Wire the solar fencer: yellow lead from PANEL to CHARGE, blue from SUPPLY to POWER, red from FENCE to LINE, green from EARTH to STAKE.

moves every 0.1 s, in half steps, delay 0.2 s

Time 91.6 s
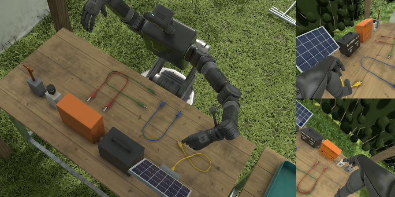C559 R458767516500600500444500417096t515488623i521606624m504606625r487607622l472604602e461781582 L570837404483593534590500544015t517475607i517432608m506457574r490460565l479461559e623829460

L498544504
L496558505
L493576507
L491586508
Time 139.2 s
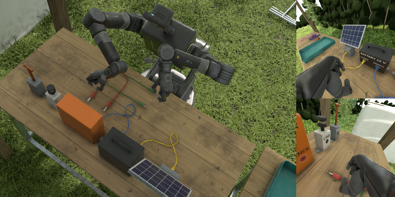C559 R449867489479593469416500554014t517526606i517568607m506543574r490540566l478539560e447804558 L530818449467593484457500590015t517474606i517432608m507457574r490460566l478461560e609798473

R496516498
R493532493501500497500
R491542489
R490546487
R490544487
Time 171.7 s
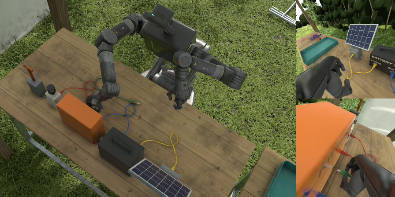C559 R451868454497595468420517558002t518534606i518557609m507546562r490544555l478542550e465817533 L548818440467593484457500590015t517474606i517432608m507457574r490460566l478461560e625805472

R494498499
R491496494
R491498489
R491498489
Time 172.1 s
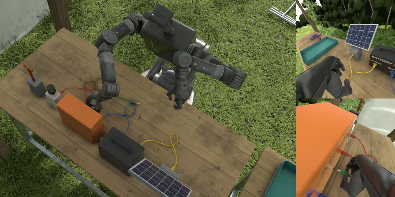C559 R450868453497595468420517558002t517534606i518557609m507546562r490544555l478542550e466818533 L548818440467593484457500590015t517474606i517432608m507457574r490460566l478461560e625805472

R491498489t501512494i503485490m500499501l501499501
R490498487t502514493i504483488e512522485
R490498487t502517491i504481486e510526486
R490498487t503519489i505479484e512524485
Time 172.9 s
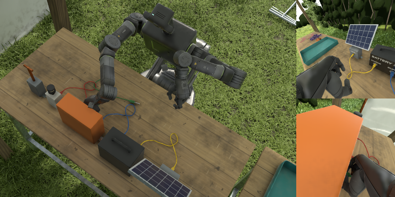C559 R448868450497595468420517558001t514535606i518557609m507545563r490544556l478542551e469824529 L548818440466593484457500590015t517474606i517432608m507457574r490460566l478461560e625805472

hold
hold
hold
hold
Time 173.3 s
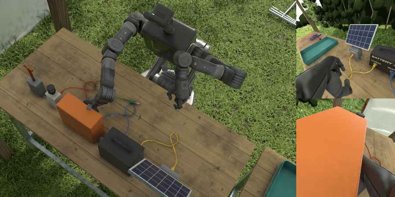C559 R446868447498595468421517558001t514535606i518558609m507545563r490544556l478542551e473826526 L548818440466593484457500590015t517474606i517432608m507457574r490460566l478461560e625805472

R494498499
R497498502e486504504
R499498506e481508507
R499498510
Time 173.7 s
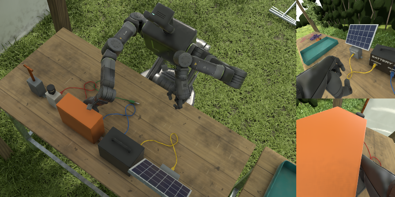C559 R446868447497595468420517558001t514535606i518558609m507545563r490544556l478542551e471826527 L548818440466593484457500590015t517474606i517432608m507457574r490460566l478461560e625805472

R501498509
Rt504518489i504481487
Rt501507497i501493497
R499498503t499500500i500501500
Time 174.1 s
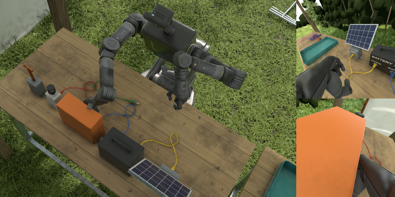C559 R446868448497595468420517558001t515535606i518557609m507545563r490544556l478542551e468826528 L548818439467593484457500590015t517474606i517432608m507457574r490460566l478461560e625805472

Rt499499500
Rt500498500i500502500
Rt500497500i500502500
Rt500494501i499507499m500500502r500499501l500499501
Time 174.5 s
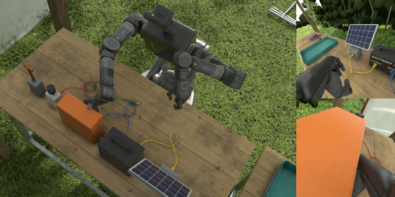C559 R446868448497595468420517558003t515534606i518559609m507545563r490544556l478542551e469826528 L548818440466593484457500590015t517474606i517432608m507457574r490460566l478461560e625805472

Rt501490500i499510499m500499506r500500503
Ri499507499m500498507r500499504l500499504
Rt502498499m500499507r500498507
R500494504m499500505l501499506
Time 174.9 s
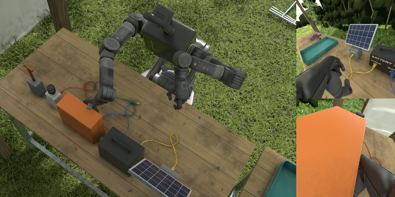C559 R446869448497595468420517558017t516524607i517568608m507544568r490543558l478540552e469826528 L548818440467593484457500590015t517474606i517432608m507457574r490460566l478461560e625805472

R501486509m499501504r500500503
R503474517r500500502l501499504
R508456528500496500500i500499500l500500502
R514444538500490500500
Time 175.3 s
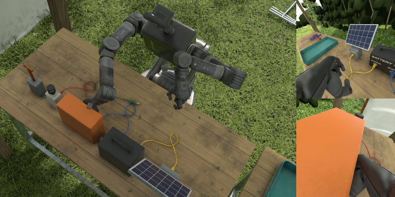C559 R446867449497595468420517558016t517525606i517569608m506544573r490541564l479539558e468826528 L548818440467593484457500590015t517474606i517432608m507457574r490460566l478461560e625805472

R524440546499472503500r500499501
R533450550500454504500
R539464549499444506500
R541474543499440506500
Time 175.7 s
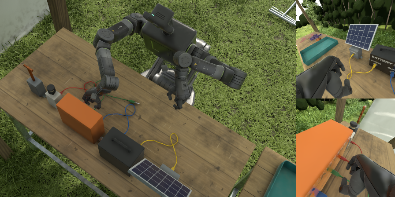C559 R450857456500594467413516546015t517525606i517568608m506544574r490541565l478539559e461818535 L548818440466593484457500590015t517474606i517432608m507457574r490460566l478461560e625805472

R540480539499440506500
R538480538499440506500
R538484535497440507500
R540488534496440505500
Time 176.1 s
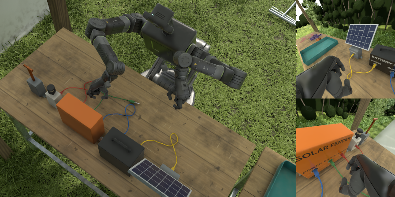C559 R460851465510594469401512502015t517525606i517568608m506544574r490540566l478539559e447812552 L548818440466593484457500590015t517474606i517432608m507457574r490460566l478461560e625805472

R541494531495440503500
R539498530495440503500
R543504528495440503500
R544508525495440503500
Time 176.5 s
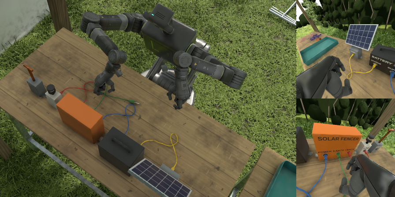C559 R467850471519594471407508465015t517525606i517568608m506544574r490540566l478539559e441812559 L548818440466593484457500590015t517474606i517432608m507457574r490460566l478461560e625805472

R547516523494440501500
R550522521494440501500
R555532517494440499500
R561542514494442499500
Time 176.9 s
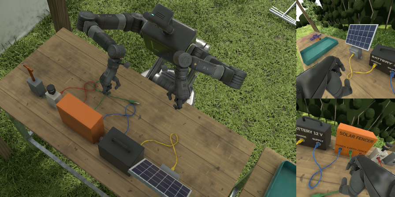C559 R477853475527594478429504429015t517525606i517568608m506544574r490540566l478539559e435818567 L548818440466593484457500590015t517474606i517432608m507457574r490460566l478461560e625805472

R560550510494452499500e489536497
R555550506496464500500
R540540504497478499500
R527528502499488498500
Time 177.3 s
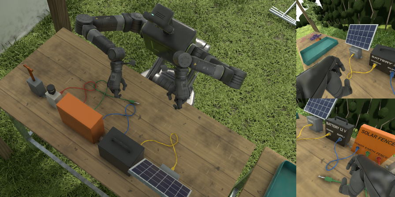C559 R489862478534593486460501408015t517525606i517568608m506544574r490540566l478539559e431825568 L548818440467593484457500590015t517474606i517432608m507457574r490460566l478461560e625805472

R513512502499494498500
hold
hold
R499498503
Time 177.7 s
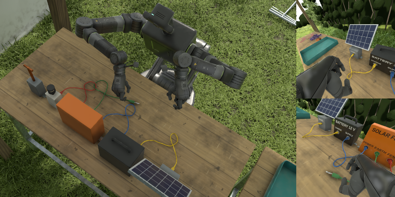C559 R494867478536593488468500405015t517525606i517568608m506544574r490540566l478539559e431829566 L548818440467593484457500590015t517474606i517432608m507457574r490460566l478461560e625805472

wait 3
R503506501
R509516499500498500500
R515530498500496500500
R520540495499494503500
R522546494
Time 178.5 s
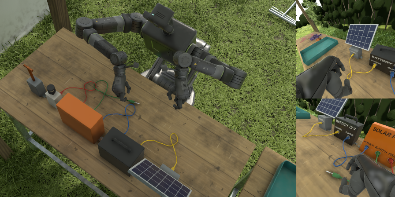C559 R495869478536593488469500405015t517525606i517568608m506544574r490540566l478539559e431830566 L548818440467593484457500590015t517474606i517432608m507457574r490460566l478461560e625805472

R520546495500498500500
R515536498
R509522499
R504510500
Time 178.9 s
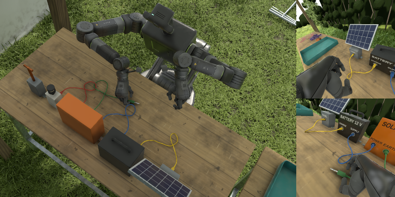C559 R499878476535593489471500404015t517525606i517568608m506544574r490540566l478539559e432834561 L548818440467593484457500590015t517474606i517432608m507457574r490460566l478461560e625805472

hold
hold
hold
hold
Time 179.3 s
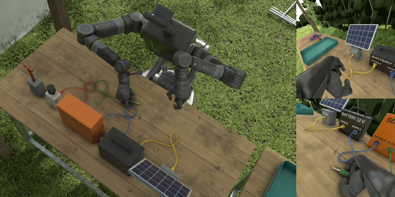C559 R500881476536593489471500404015t517525606i517568608m506544574r490540566l478539559e432836560 L548818440467593484457500590015t517474606i517432608m507457574r490460566l478461560e625805472

R500496504t500502501i500497500
Rt501504500i501495500
R499494503t501504500
Rt500504500i500495500
